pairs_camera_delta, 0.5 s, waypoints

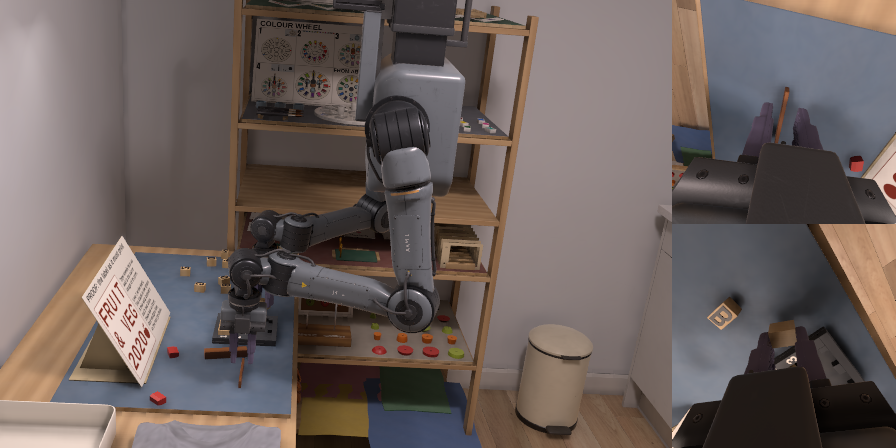R -192 201 1974, -8 94 33, 89 21 -39, 27. L -205 288 1634, -7 94 33, -100 -6 -6, 26. Base. Camera 920, 8 -94 -33

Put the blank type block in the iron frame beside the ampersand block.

R: position x=-28 y=+2 z=-78 rotation rx=+1.5 ry=-22.2 rz=-8.0 grip=-8 | L: position x=+0 y=+0 z=-1 | base forward=+0 left=+0 turn_left=+0.0
